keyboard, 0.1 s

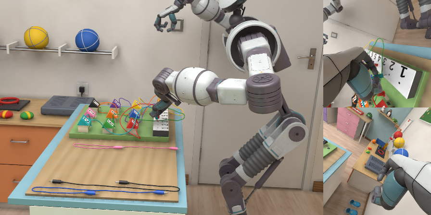R 34 287 2571, 0 100 0, -100 0 9, 8, tips 24 39 134, 26 79 135, 9 55 93. L -6 583 1842, -49 84 25, -45 0 -89, 0, tips 25 -45 134, 28 -72 136, 9 -55 80. Base. Camera 688, 1 28 96, 100 -5 0

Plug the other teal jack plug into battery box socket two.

L> f3 w1
